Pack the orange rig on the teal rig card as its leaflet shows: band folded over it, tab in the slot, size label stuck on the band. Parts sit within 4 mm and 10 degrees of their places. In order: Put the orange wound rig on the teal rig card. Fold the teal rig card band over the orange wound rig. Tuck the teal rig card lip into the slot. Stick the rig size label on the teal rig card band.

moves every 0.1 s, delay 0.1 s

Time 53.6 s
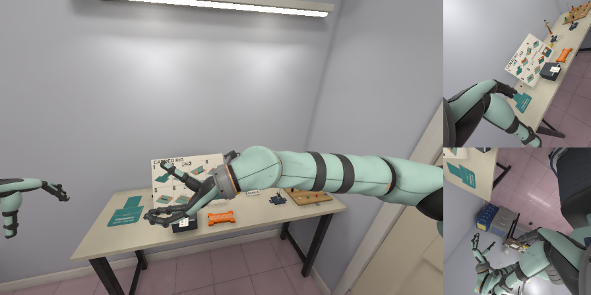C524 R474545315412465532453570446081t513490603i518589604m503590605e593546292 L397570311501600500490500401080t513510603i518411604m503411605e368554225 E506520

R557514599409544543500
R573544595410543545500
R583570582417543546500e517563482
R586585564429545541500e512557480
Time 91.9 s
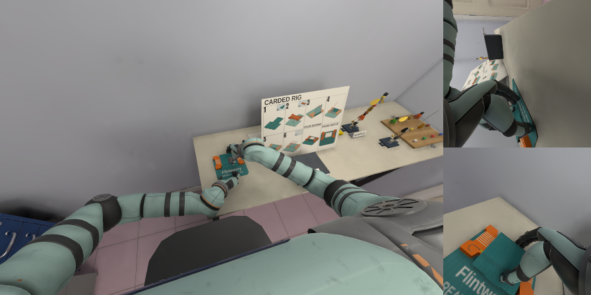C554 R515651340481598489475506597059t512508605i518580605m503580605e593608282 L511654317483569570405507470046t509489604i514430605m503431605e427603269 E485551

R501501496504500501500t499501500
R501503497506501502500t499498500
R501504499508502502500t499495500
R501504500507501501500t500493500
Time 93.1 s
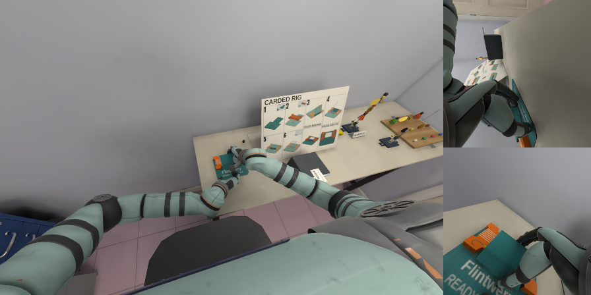C554 R516652339478598502477493597071t513497604i518580605m503581605e594611276 L511654317483569570405507470046t508489604i514430605m503431605e427603269 E485551

hold
Rt500501500
Rt500502500
hold
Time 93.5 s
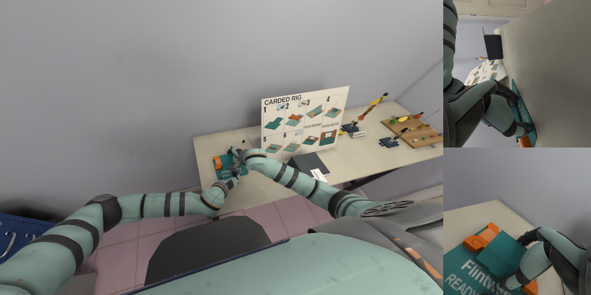C554 R516652339478598502477493597072t513496604i518580605m503581605e594611276 L511654317483569570405507470046t509489604i514430605m503431605e427603269 E485551

Rt500503501
Rt500503501
Rt500504501i500498500
hold
Rt500505501
hold
Rt500506501
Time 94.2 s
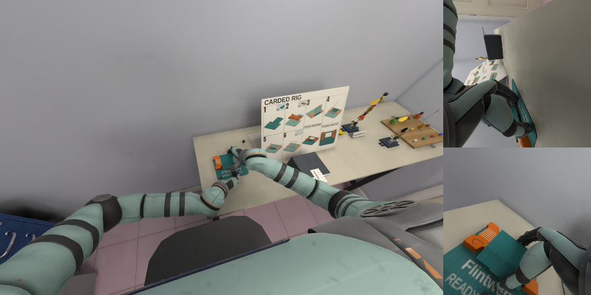C554 R516652339478598502477493597072t513496604i518580605m503581605e594611276 L511654317483569570405507470046t508489604i514430605m503431605e427603269 E485551

Ri500497500m500499500
R500500502t500516501i500490501m500495500
R500499503t501527500i499483501m500491500
R499498504t502535498i499478500m500488500
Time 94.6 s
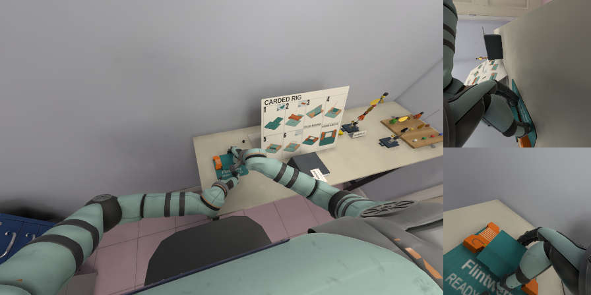C554 R516652339478598502477493597070t513497604i518579605m503580605e594610276 L511654317483569570405507470046t508489604i514430605m503431605e427603269 E485551

R499498504
R499499503t501527495i500478497m500487498
R499499503502500500500t500519495i500479496m500487498
Rt500510498i500485498m500490499
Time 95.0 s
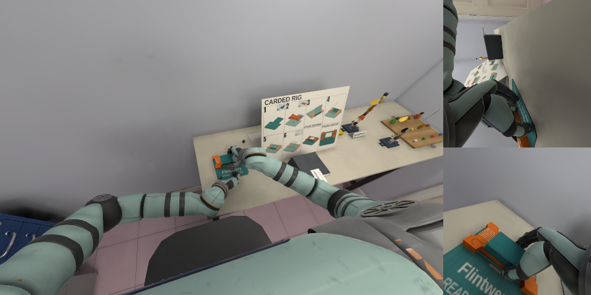C554 R516652340478598503477492597044t513514605i518570606m503571605e593611276 L511654317483569570405507470046t508489604i514430605m503431605e427603269 E485551

Rt499502499i500493499m500495500
Rt499495500i500499500m501499500
R500499499
hold
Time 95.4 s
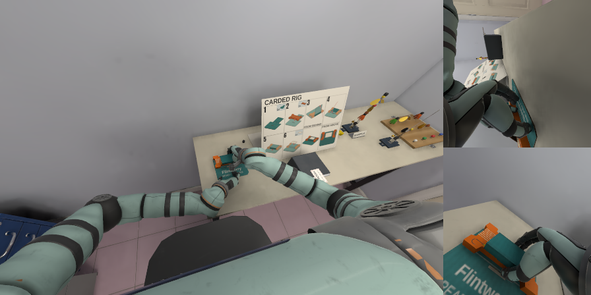C554 R516652340478598504477491597046t513511604i518569605m503570605e593611276 L511654317483569570405507470046t508489604i514430605m503431605e427603269 E485551

Rm500499500
hold
hold
hold
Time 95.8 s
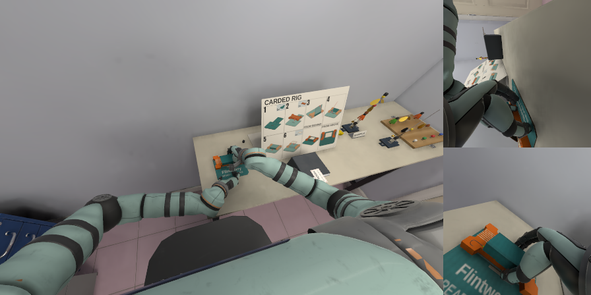C554 R516652340478598504477491597049t512509605i518570605m504571605e593611276 L511654317483569570405507470046t508489604i514430605m503431605e427603269 E485551

hold
hold
L489498499498499502500i503501500
L481490495497498501500t504502501i503500500m500499500
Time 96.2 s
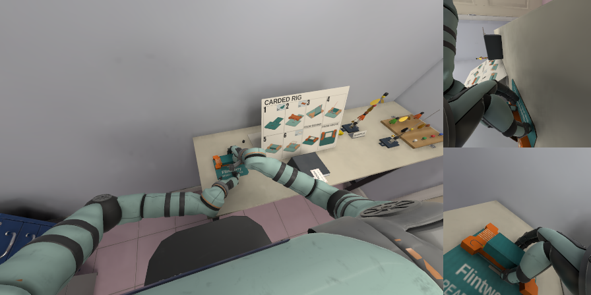C554 R516652340478598504477491597049t513509605i518570605m503571605e593611276 L511653317483569570405506470047t509489604i514428605m503431605e425603268 E485551

L482486496493495498500t503503501i502501500m500498500
R500498498500500500500 L487486498489492495500t501503500i501499500
Rt500501500 L491489499488490493500m500498500e493495502
L493491501487490492500i501499500e495495502
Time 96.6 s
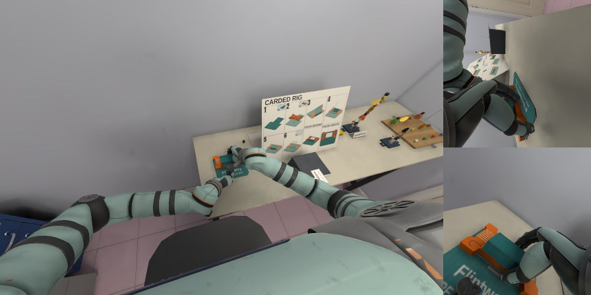C555 R516652340478598503477492597050t512508605i518570605m503570605e594610275 L504648315481580557409507459051t513493604i517429605m503429605e419600267 E485551

L493493502486490492500e496496501
L493493502486490492500
L493493502487490492500
L493493502487490492500
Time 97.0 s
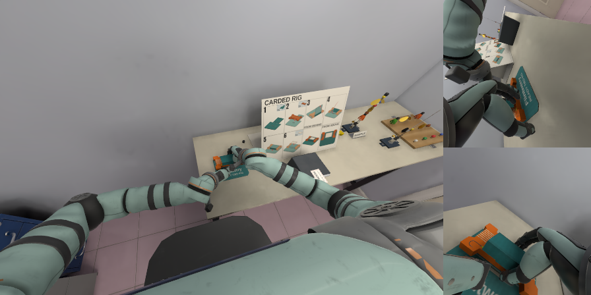C555 R516652340478598503477492597050t513507605i518570605m503570605e593611275 L501647315484591538416508446052t513493604i518428605m503428605e417599268 E485551

L493493502486490492500
L493493502486491493500
L493494502487490493500
L494494504487490492500
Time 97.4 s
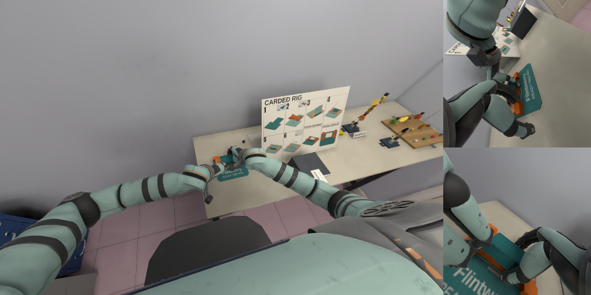C554 R516652340478598503477491597050t513507605i518570605m503570605e594611275 L498644316491598516426504433052t513493604i518428605m503428605e415598268 E485551

L498495514488492493500
L504496524491493495500
L509498528495496497500
L510501526
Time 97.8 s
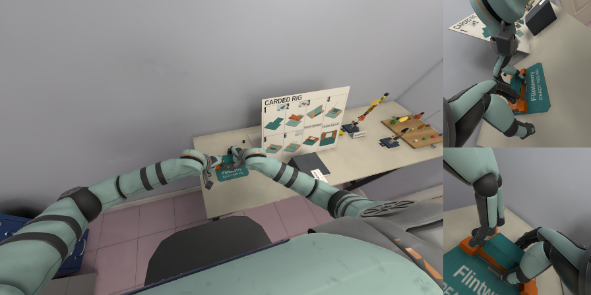C554 R516652340478598503477492597050t513507605i518570605m503570605e594611275 L499643323499600500434499425052t513493604i518428605m503428605e419594273 E485551

L507504516
L504507506i500491500
Li500486501
L500502500i500483501
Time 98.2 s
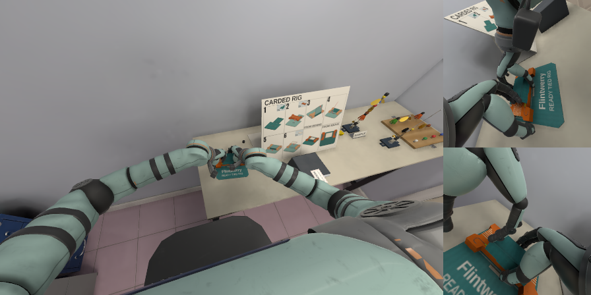C554 R516652340478598503478492597053t513507604i517575605m503572606e593610275 L502645329499600499434499425046t513493604i518440604m503428605e423594275 E485551

Li500481501
Li500478500
Li500476500
Li500482498
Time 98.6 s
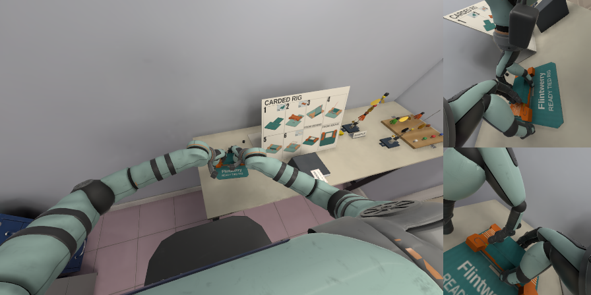C554 R516652340478598503478492597052t512507604i517572605m503571605e593611275 L502645329499600499434499424054t513493604i518425605m503428605e423594275 E485551

Li500499500
Ri500498500 Li500509501
Rt500501500i500499500 L499499499i500512501
R500498498t500499500i500501500m500501500 L499501499
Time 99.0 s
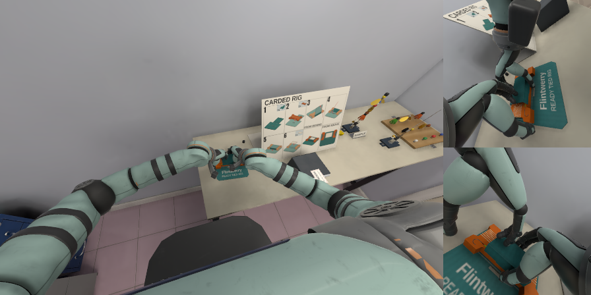C555 R516652339478597503477491597051t512507604i518571605m504570605e594611275 L502646329499600499435499424056t513493604i518421605m503428605e423594275 E485551

R500498498499500500500 L499502498i500506500
Rt500498500i500502500m500503500 L499503498i500505500
Rt500498500i500502500m500503500 L500504498i500505500
Ri500502500 L500503498
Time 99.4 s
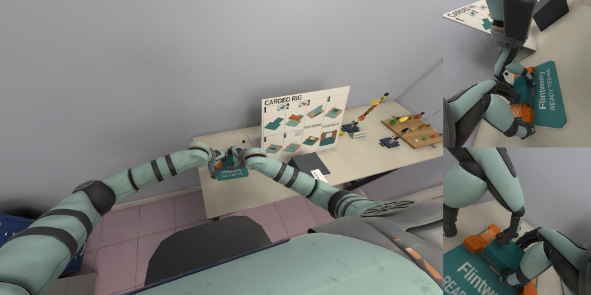C555 R516652339478598503477492597056t512504604i518573605m503572605e594610275 L502647329499600499435499424053t513493604i518428605m503428605e423595274 E485551

L499503498
L499503498
L499503498i500501501
Li500500501
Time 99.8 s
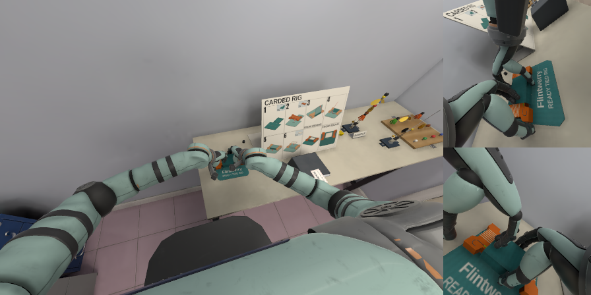C554 R516652339478598503477492597059t512503604i518574605m503574605e594610275 L502648329500600500435500424052t513493604i517429605m503428605e423595274 E485551

L499504499
L499504499
hold
hold
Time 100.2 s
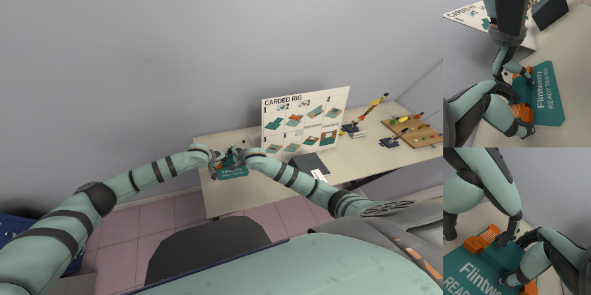C554 R516652340478598503477492597059t512503604i518574605m503574605e594610275 L502648330500600500435500424052t513493604i517429605m503428605e423596274 E485551

Li501499500
R500499499 Lm501500500
R500498498
Li501499501
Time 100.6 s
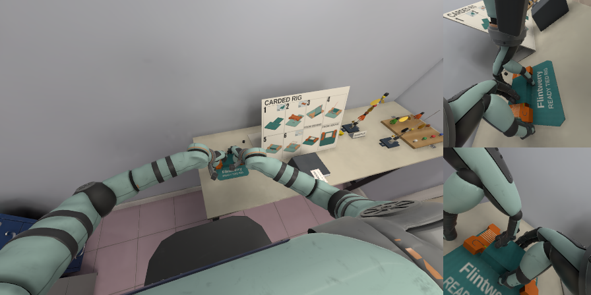C554 R516652339478598503477492597059t512503604i518575605m503574605e594610275 L502648330500600500435501424052t513493604i517429605m503428605e423596274 E485551

Rt500501500 Li501499501m500500501
Rm500499500
Li501498500
Rt500502500
R499499500t500503500i500498500
Rt501510500i500494500m500497499 L500503498
R500499500t501516499i500489500m500495499 Lm499500500
R500499500t501517499m500494499
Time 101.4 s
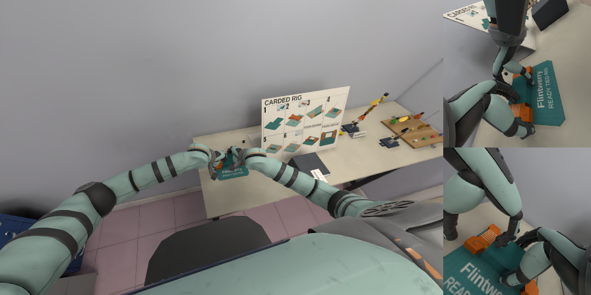C554 R516652339478598502477492597055t512505604i518573605m503573605e594611275 L502648329500600500435500424052t513493604i518429605m504428605e423596274 E485551

Rt501516499 Li501497500
Rt501512500i499493500m500496500
Rt500509500i499495500m500497500 L499504499
Rt500507500i500497500m500498500
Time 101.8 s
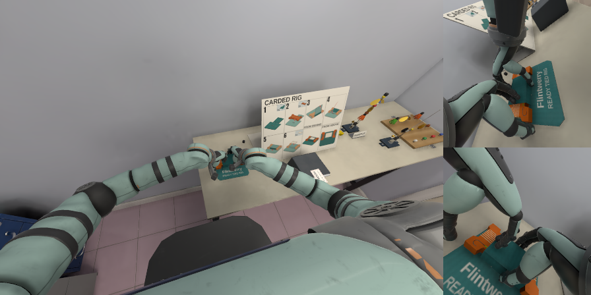C554 R516652339478598502477492597055t512505604i518573605m503573605e594611275 L502648329500600500435500424052t513493604i518429605m503428605e424596274 E485551

Rt500506500 L499505499
Lm500501500
Rt500506500i500497500
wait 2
L499504499
L499503499
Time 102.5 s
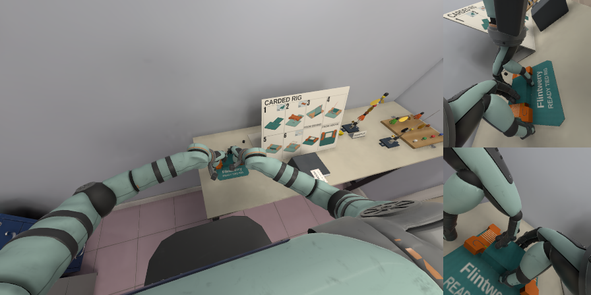C554 R516652339478598502477492597056t512505604i518573605m503573605e594611275 L502648330500600500434501424052t513493604i518429605m503428605e423596274 E485551

L499502499
Li501497501
L500501499
hold
Li501497500
